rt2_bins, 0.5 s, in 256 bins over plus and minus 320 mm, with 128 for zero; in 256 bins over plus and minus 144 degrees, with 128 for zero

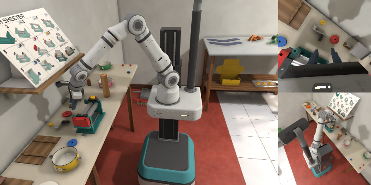R 350 -514 121, -3 -41 -91, -77 -58 28, 42. Base. Camera 1151 75 713, -84 -20 -51, -20 98 -6

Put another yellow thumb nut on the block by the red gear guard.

0 134 117 121 130 144 159 157 128 128 128
